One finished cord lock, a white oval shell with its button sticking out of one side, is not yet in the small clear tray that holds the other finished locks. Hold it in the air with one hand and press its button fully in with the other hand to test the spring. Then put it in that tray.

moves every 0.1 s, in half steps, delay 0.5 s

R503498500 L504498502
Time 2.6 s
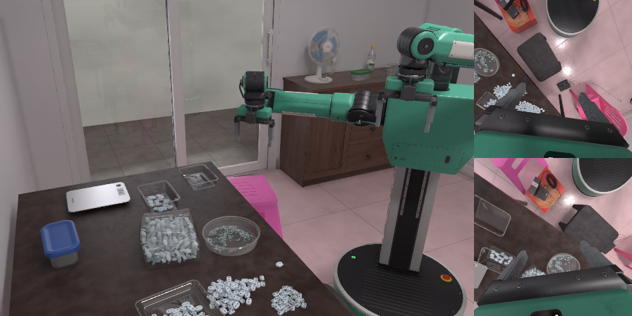C524 R516637588500600500593500464110e528623671 L609595509501600500593499464110e700554527

hold
R501498502
R498502504
R497506505499500498500
R494508505497498497500
R493512504
R491516505497498497500e503518500
R491518505499498496500e502524499
R490522504498496494500e502524499
R489528502498494494500e502522499
R490532501498494494500e503528500
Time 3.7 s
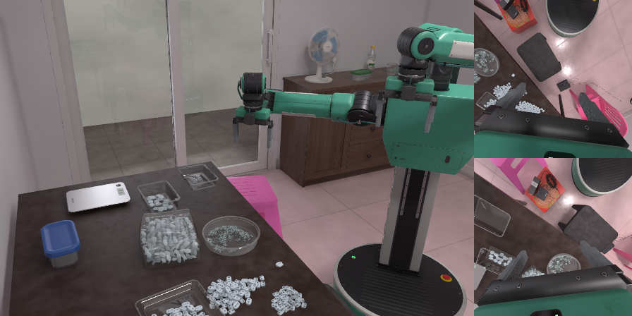C524 R514639589501600499594499465110e529625672 L609595509501600500593499464110e700554527

R492534497496494495500e503528497
R492536494495492494500e502530493
R494540487496490493500e500532484
R497544481496488493500e500536482
R500544476493486492500e500536479
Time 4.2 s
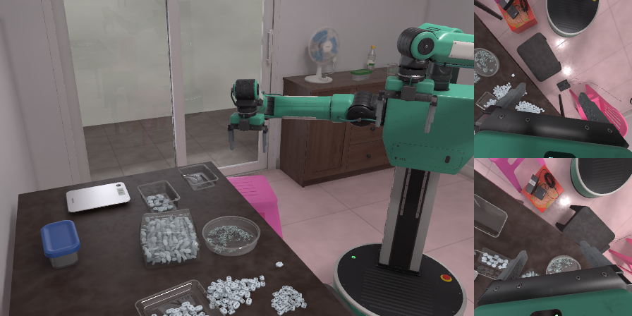C524 R511646590506600497595493469110e530632672 L609595509500600500593499464110e700554527

R503546470493484492500e500538473
R505546464495484494500e498536464
R510544457495482494500e497532460
R515540450495480494500e497534454
R518538442495478497500e496532447
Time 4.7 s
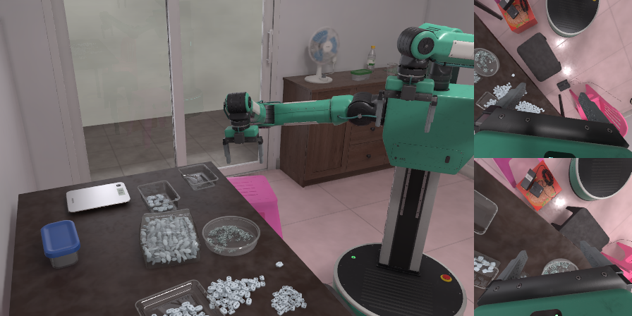C524 R508658586514599494596486478110e530642669 L609595509500600500593499464110e700554527

R520534438493476498500e497528442
R524530434494474500500e497524439
R527524431494472500500e497518436
R529518430496472501500e497512436
R529512427495474504500e497506433
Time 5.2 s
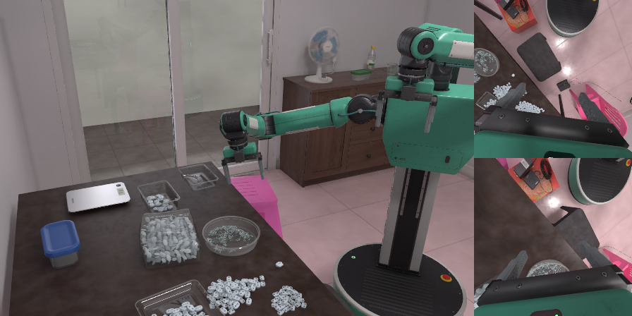C524 R510670574521597493598478496110e529651658 L609595509501600500593499464110e700554527

R529506427494474505500e497500433
R529502430495472507500e499494435
R529496432497472508500e499490435
R527492437498474510500e500486436
R525488441498476510500e501482441
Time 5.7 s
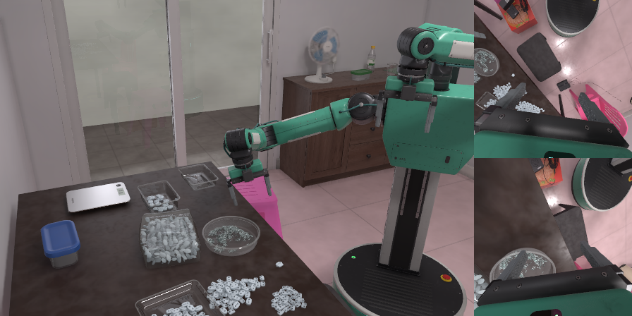C524 R516678555523597495595478521110e528655640 L609595509501600500593499464110e700554527

R525484444498478510500e501478443
R521482448496478511500e501476449
R517482453498480513500e503478452
R515480460499482511500e503474455
R515480466501484510500e504478462
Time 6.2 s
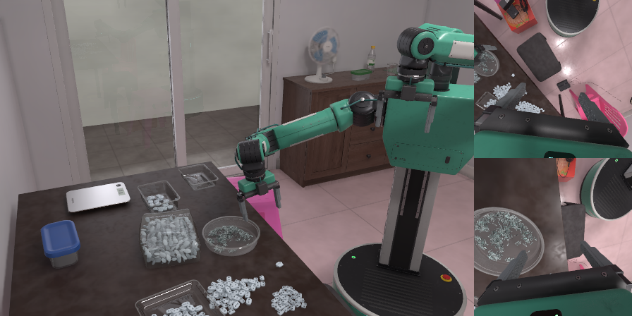C524 R523678536517598498588485545110e528651623 L609595509501600500593499464110e700554527

R512480471499486508500e504478465
R510482472499488508500e503478470
R507484478499490508500e503482476
R507488486500492506500e503488482
R506490489498494504500e502490485
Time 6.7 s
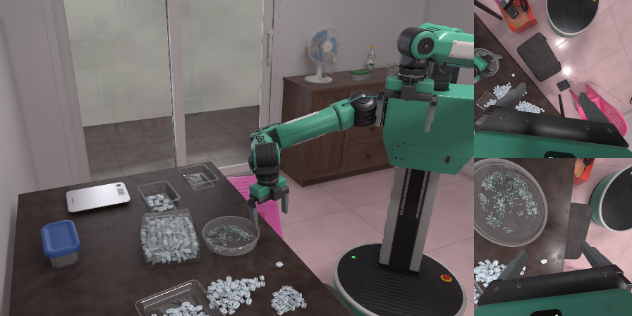C524 R528674523508600500579494562110e528645611 L609595509501600500593499464110e700554527

R505492493
hold
R503496500501500502500
hold
hold
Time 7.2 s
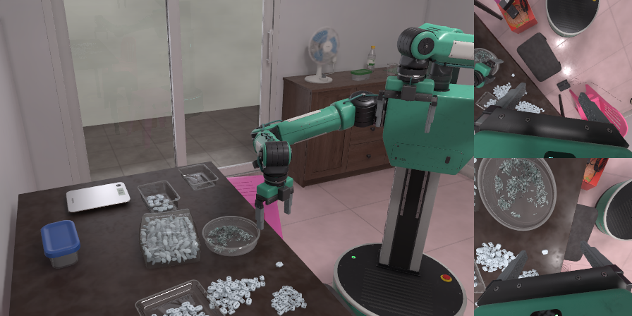C524 R530670517501600500572499569110e529640606 L609595509500600500593499464110e700554527

hold
hold
R503498503
R504496505
hold
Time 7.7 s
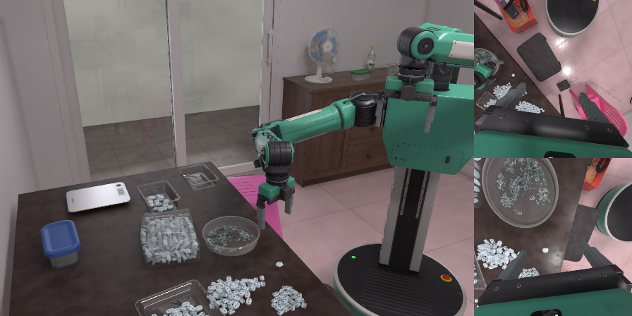C524 R530670516500600500572500570110e529640605 L609595509501600500593499464110e700554527

hold
R507514481500500500460
R511536458500500500460
R515556441500500500460
R517566435498500501460
R513562448498500501473
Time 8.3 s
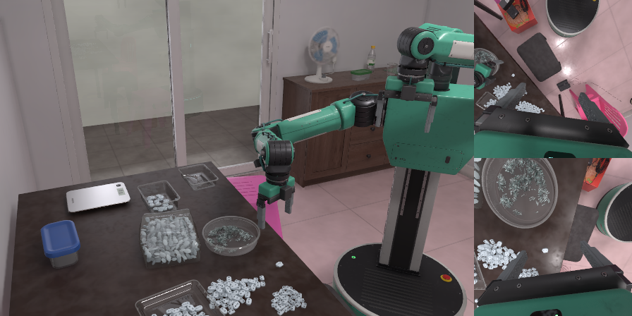C524 R530670516500600500572500570110e529640606 L609595509501600500593499464110e700554527

R509548471 L503498503
R504524489
R503506497
hold
hold
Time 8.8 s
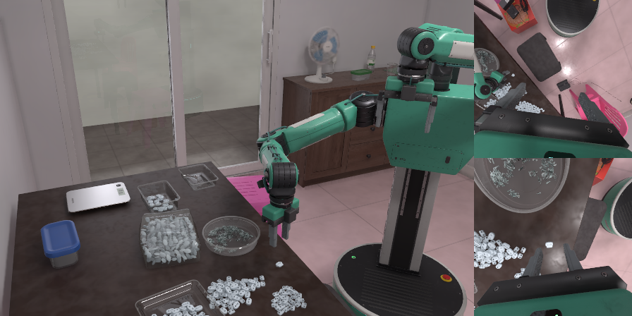C524 R533684502500600501572499570037e535645594 L609595508501600500593499464110e700554527

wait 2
R497518500498502501500
R494540500498504501500
R496544501500504500500
R498536501500504500500
R501524502
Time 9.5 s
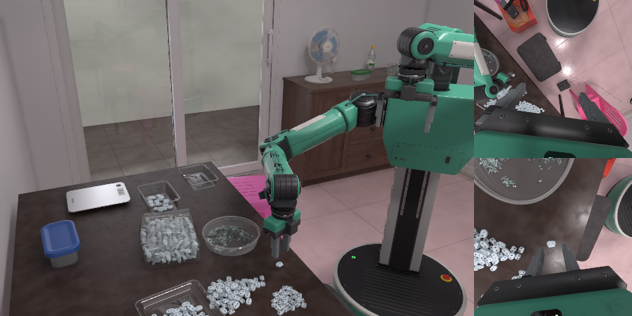C524 R533688500500600500572500570037e536647593 L609595509500600500593499464110e700554527

R503514500
hold
hold
hold
R501502502500500500463
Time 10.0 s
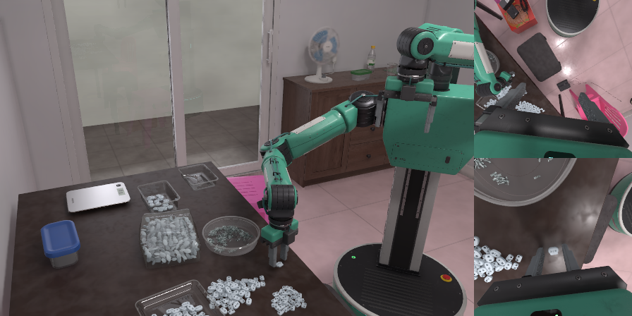C524 R532698500500600500574500567037e537651593 L609595509501600500593499464110e700554527

R501500502
hold
hold
R504500502
hold
hold
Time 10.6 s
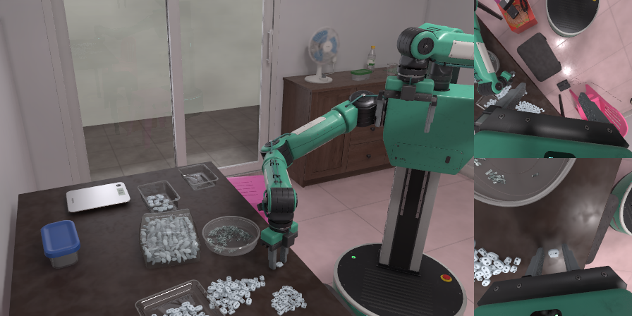C524 R532698500500600500574500567021e537651593 L609595509500600500593499464110e700554527

R504490502 L487520501501500510460
R504480502499496498500 L469544498504500520460
R503470500495490497500 L452564494508500530460
R506464500492484494500 L441576493509500535460
R506462500492482491500 L437582494509500537460e506552455
R505462503491480489500 L435582496509498540460e503556455
R507462505491480489500 L436578497510498539474e502564456
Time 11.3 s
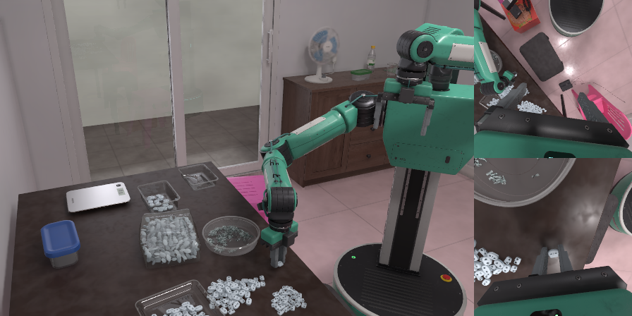C524 R532697500501600499573500568021e537650593 L606599509494600501593506464085e701556525

R505462506492480491500e492486509 L435578496510500539500e496572456
R505462506492480491500 L434578494509500540500
R507464508492482491500 L435576496509498540500
R509464511489482491500 L434578497509500540500
R508464512489480491500 L432574498507500539500
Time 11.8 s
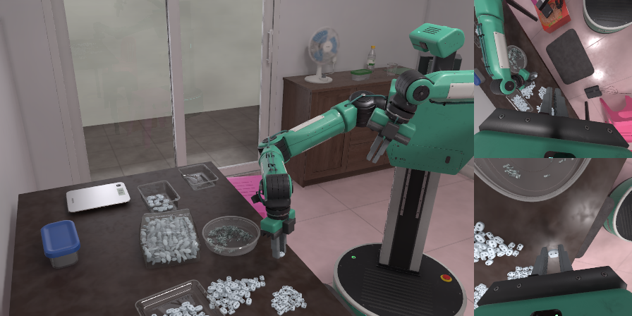C524 R533687500509599492561501579021e535648597 L588621507461592510585540466000e703570513

R509466513492480491500 L431572500509498537500
R508464515492480491500 L428572499509498540500
R509466516492480491500 L428568499509500540500
R509468516491482489500 L429564501509500537500
R508474515492484491500 L437550504506498532500
